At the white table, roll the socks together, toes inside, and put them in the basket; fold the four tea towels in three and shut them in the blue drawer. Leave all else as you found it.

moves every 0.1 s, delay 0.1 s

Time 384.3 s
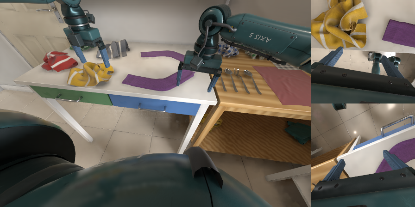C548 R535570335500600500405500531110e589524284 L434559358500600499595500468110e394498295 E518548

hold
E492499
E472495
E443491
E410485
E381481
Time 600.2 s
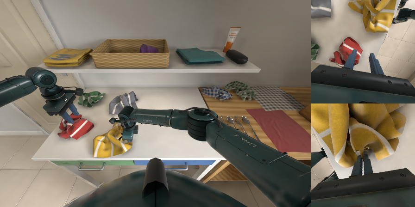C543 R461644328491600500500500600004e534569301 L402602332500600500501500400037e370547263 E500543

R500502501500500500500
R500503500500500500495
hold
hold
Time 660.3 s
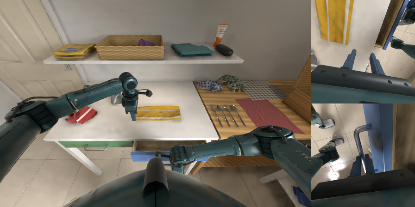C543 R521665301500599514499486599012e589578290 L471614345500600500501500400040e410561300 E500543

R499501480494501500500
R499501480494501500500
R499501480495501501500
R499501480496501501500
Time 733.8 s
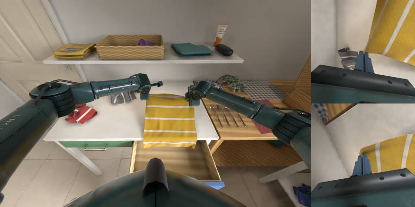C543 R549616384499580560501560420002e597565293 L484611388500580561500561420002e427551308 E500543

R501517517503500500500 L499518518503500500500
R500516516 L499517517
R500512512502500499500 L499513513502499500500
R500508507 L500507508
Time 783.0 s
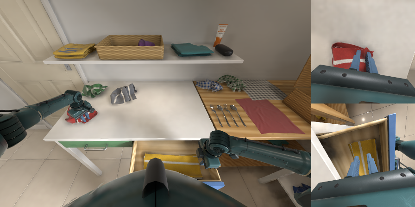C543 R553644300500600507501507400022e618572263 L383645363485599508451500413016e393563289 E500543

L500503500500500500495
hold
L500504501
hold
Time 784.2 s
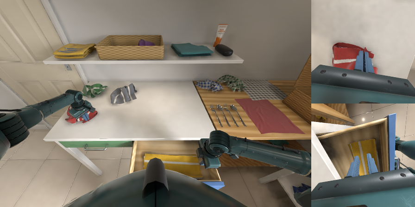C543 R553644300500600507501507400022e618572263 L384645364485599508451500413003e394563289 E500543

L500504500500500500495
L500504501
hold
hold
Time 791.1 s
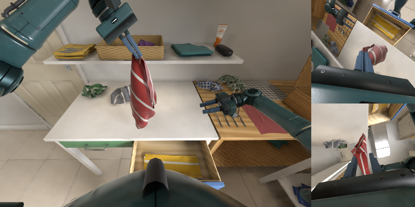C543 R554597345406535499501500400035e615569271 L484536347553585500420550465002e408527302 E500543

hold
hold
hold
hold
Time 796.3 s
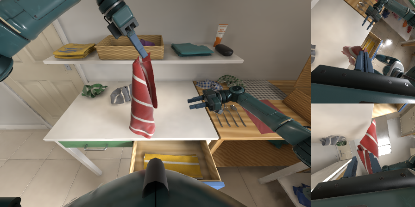C543 R539596351405530499501500400035e608572279 L489535345550586501533481408002e409519301 E500543

hold
hold
hold
hold
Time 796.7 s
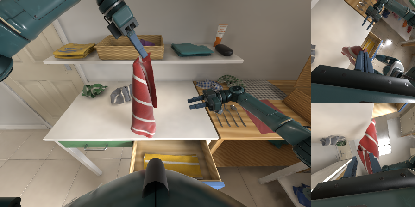C543 R539596351405530499501500400035e608572279 L489535345550586501533481408002e409519301 E500543

R497500499500501500500
R493499499
R487498498500502500500
R482496498500503500500
R479496497500504500500
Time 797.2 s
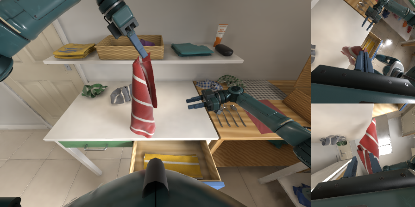C543 R536595351405530501499500400035e608572278 L489535345550586501533481408002e409519301 E500543

R478496496500504500500
R478497496500504500500
R477497497500504500500
R477497497500503500500
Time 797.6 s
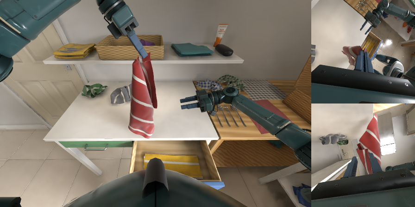C543 R527594350405531506494500400035e609574277 L489535345550586501533481408002e409519301 E500543

R478496497500503500497e499498502
R478496497500504500500
R478496497500504500500
R478497496500504500500
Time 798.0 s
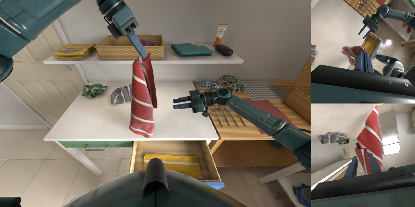C543 R518593348405531511489500401032e608574277 L489535345550586501533481408002e409519301 E500543

R478497497500504500500
R478500499
R478503502500501500500
R478506503
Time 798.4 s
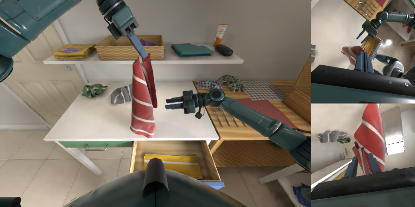C543 R509592347406531515484500401032e606575279 L489535345550586501533481408002e409520301 E500543

R479507504e488502511
R479507504
R481506504
R486505502
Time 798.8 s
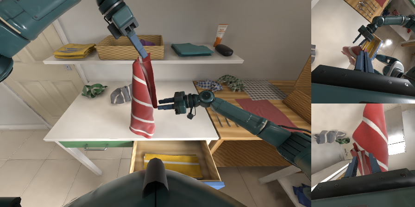C543 R499594349406531516483500401032e601576283 L489535345550586501533481408002e409519301 E500543

R491503501
hold
hold
hold
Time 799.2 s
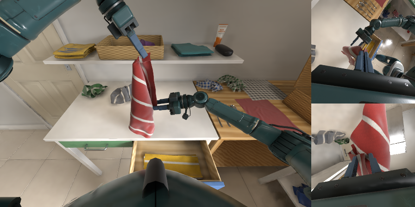C543 R495596349406531516483500401032e598577285 L489535345550586501533481408002e409519301 E500543

R500500500
R500500500500500500496
hold
hold
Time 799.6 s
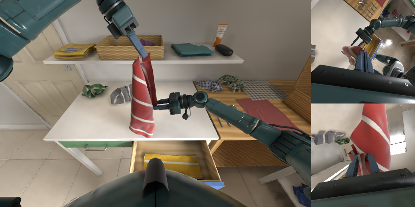C543 R495596349406531516483500401028e598577285 L489535345550586501533481408002e409519301 E500543

hold
R500500500500500500488
hold
R500501500500500500488
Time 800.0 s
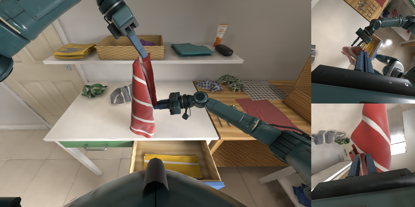C543 R495596349406531516483500401016e598577285 L489535345550586501533481408002e409519301 E500543

hold
hold
R500500500500500500495
hold
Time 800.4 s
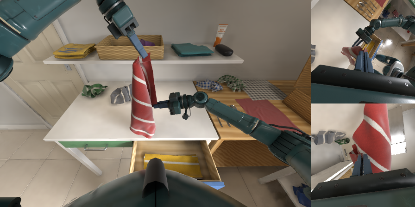C543 R495596349406531516483500401002e598577285 L489535345550586501533481408002e409519301 E500543

hold
hold
hold
hold
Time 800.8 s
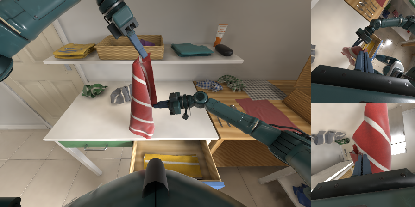C543 R495596349406531516483500401002e598577285 L489535345550586501533481408002e409519301 E500543

hold
R504499499500499498500 L500501499501502501500
R508497497500499497500 L500502497503504502500
R515494493500499494500 L500504494506507503500
R520493490500499492500 L499506492508510505500
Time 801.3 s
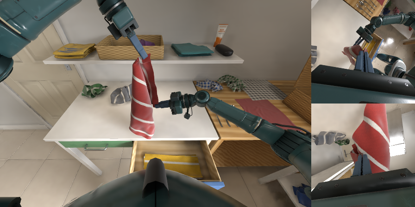C543 R497595348407534515484500401002e599576285 L489535344549587501530485406002e409519301 E500543

R524492489500499490500 L499507490509513506500
R525492488499498490500 L499507490510513506500
R526490488500498490500 L498508490510514506500
R526490488500498490500e518477493 L498508490510514506500
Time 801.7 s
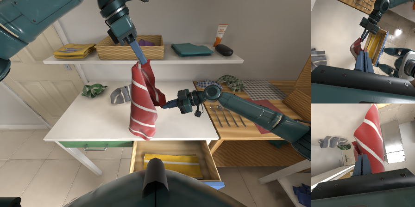C543 R507592343412546513486502401002e607568282 L489538340542590506513500401002e408520300 E500543

R525491488500498490500 L499507490510514506500e495498497
R526491488499498490500 L499507490510514506500e494497496
R525490488500498489500 L500507489510514507500
R524487488501498488500 L501508489509514507500
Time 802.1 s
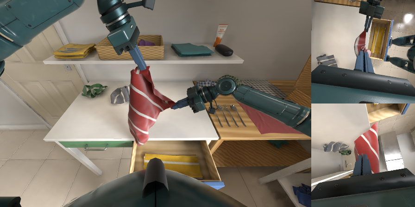C543 R518588339420559511489504401002e614559279 L488541336536593511492515401002e406519299 E500543

R524485487502499487500 L502508488507515508500
R523484487502499487500 L502508488506515508500
R522483487503499487500 L502508487506514509500
R522482487503499487500 L502508487506514509500
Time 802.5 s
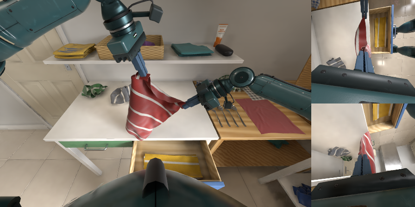C543 R528581333432572512492509401002e619551275 L489545331528595514469523408002e406519300 E500543

R523482486503500487500 L503508487506515509500
R523483486502500488500 L503508488506515509500
R523483487502499487500 L502508488506514509500
R522483487503499487500 L502508488506514509500
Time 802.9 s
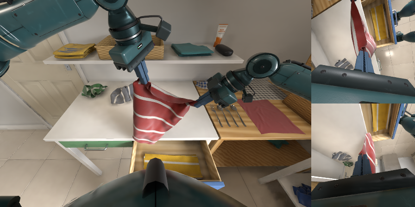C543 R538574327446583515494514401002e623545271 L490548325519597518447526419002e409518300 E500543

R521483487503500487500 L502508488505515509500
R520483487502500487500 L502508488505515509500e506495501
R516484488502501487500 L502508489503515508500e506495501
R513485488501501487500 L502508490502516508500
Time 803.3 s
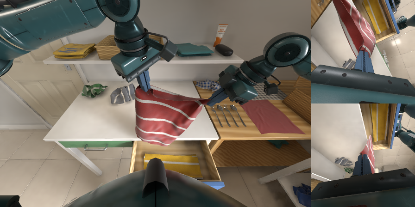C543 R547567322463591519497519402002e624540268 L491551320511597522428523434002e412516301 E500543

R511485488501501487500 L502508490501516509500
R511485489501501487500 L502509490502516509500
R511486489501501488500 L502508490502515509500
R510487490501501489500 L501507491501514508500
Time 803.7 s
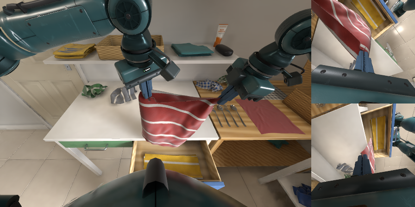C543 R552561317481596521499521402002e623536270 L492555316504597523413515453002e415516302 E500543

R507490492501501492500 L501505493501510506500
R505493495501501495500 L501504496501507504500
R503497498500500497500
hold
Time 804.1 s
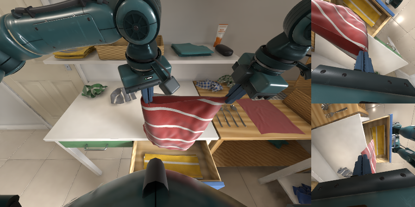C543 R555557314491597523500523403002e622533272 L492557313500597524406508466002e418515303 E500543

hold
hold
hold
hold
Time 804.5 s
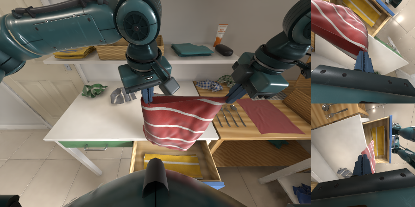C543 R555557314492597522501522403002e622533272 L492557313500597524406508466002e418515303 E500543

hold
hold
hold
hold
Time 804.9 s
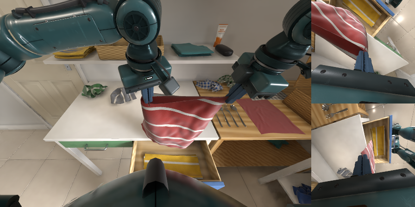C543 R555557314492597522501522403002e622533272 L492557313500597524406508466002e418515303 E500543

hold
hold
hold
hold
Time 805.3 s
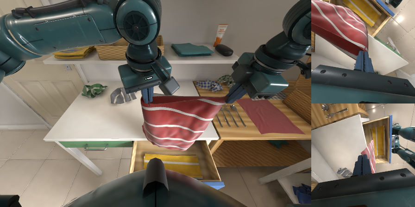C543 R555557314492597522501522403002e622533272 L492557313500597524406508466002e418515303 E500543

hold
hold
hold
hold
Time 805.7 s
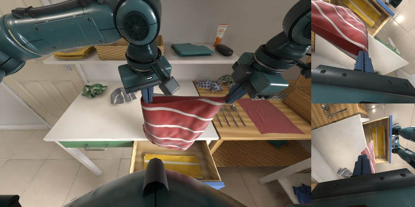C543 R555557314492597522501522403002e622533272 L492557313500597524406508466002e418515303 E500543

hold
hold
hold
hold
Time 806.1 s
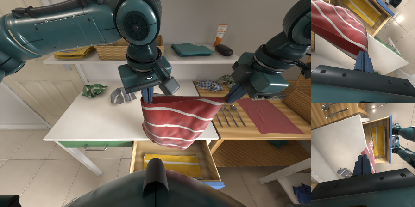C543 R555557314492597522501522403002e622533272 L492557313500597524406508466002e418515303 E500543

hold
L500500500499498499500
L499500500499496498500
L499500500499493495500
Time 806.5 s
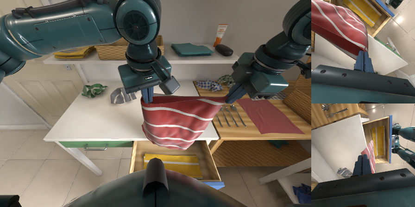C543 R555557314492597522501522403002e622533272 L492557313500597523407509464002e418515303 E500543

L499500499498489493500
L499500500497487492500
L499500500497486492500
L499500500498485491500
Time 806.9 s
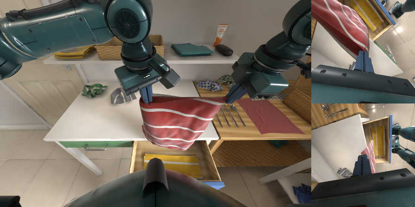C543 R555557314492597522501522403002e622533272 L492557313506598521415516449002e415517303 E500543

L499500500498485491500
L498500500497485491500
L498501500497486492500e488501495
Re501497498 L498500500498486492500
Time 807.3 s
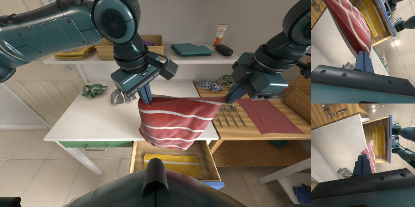C543 R555557314491597522501522403002e622533272 L492557313515597519431524432002e410519302 E500543

L498500500498485491500
L498500500497485491500
L498500501497485492500
L498500501497485492500
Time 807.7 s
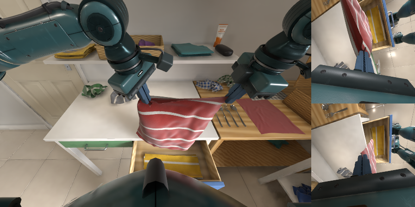C543 R554557314491597522501522403002e622532272 L492557313524595520450529418002e405521300 E500543

L497500500498485492500
L497500500498485492500
L497501500498487493500
L498501501498490495500
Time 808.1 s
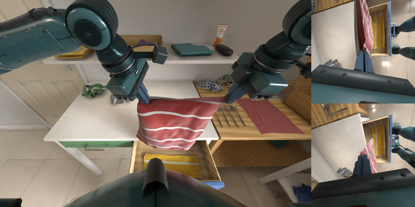C543 R554557314491597522501522403002e622532272 L491557313531592522472531409002e401523298 E500543

L498500501499494497500
L498500500499497499500
hold
L497500500500499501500
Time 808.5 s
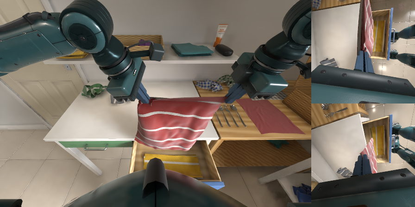C543 R554557314491597522501522403002e622532272 L491557313534591523480531407002e399524297 E500543

hold
hold
hold
hold
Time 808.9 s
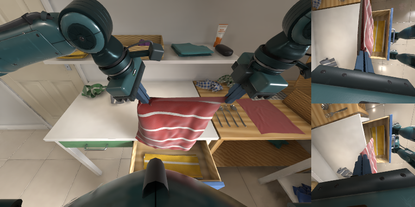C543 R554557314491597522501522403002e622532272 L491557313534591523481531407002e399524297 E500543

hold
R502503498501501499500 L498504499500500502500
R501506496501501498500 L499508497500500503500
R501512492501501497500 L500514493499499505500
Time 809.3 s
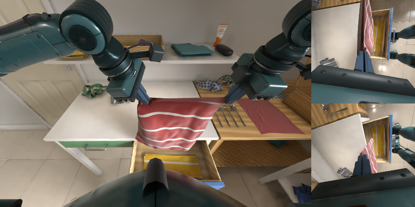C543 R554558314492597523500523403002e622532271 L491558313534591523480531407002e399524297 E500543

R501518489501501497500 L500520490499499507500
R501522487501501496500 L500524488499500507500
R501522489501501496500 L500524490499500507500
R500519501502501497500 L499520503501499505500
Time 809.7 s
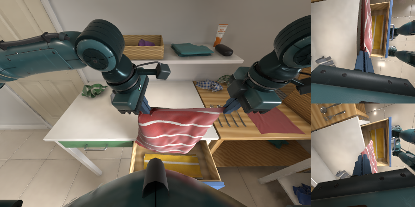C543 R554565309496597525500525403002e623534270 L492566309527594522479528406002e402525299 E500543

R500516515503501499500 L499516516503499502500
R501514523503500500500 L499514524504499500500
R501513525503500500500 L498514525505500500500
R501512525504500500500 L498513525505500501500
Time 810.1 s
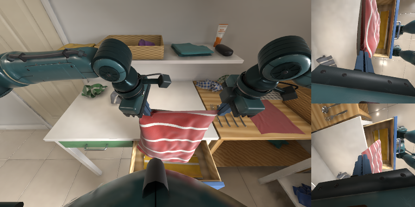C543 R554572315498596528500528404002e623537271 L492573315524593526479531407002e403528300 E500543

R501512526504500500500 L498512526505499501500e499503500
R502511526503500500500e496503506 L499510527504499501500
R502509527503500500500 L498508527504499501500
R501507527503500500500 L498507527504500502500
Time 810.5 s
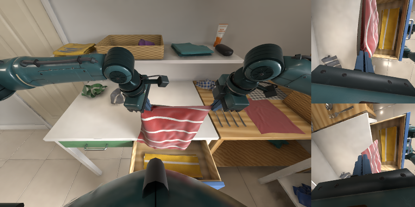C543 R554576326497595532500532405002e621539274 L492577325524592532480536409002e403531300 E500543

R501508527 L498508528503500502500
R502508527502500499500 L499508528503499501500
R502508528503500499500 L498508528504499501500
R502507528503501500500 L498508527
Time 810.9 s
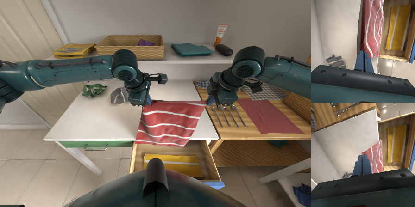C543 R554580337497594534500534406002e618540278 L492580337523591536480540411002e405533301 E500543

R502507527503501500500 L498508527503499502500
R502509527503500500500 L498509527504499502500
R502511526503500500500 L497511527505499501500
R502513525504500500500 L498513526505500501500
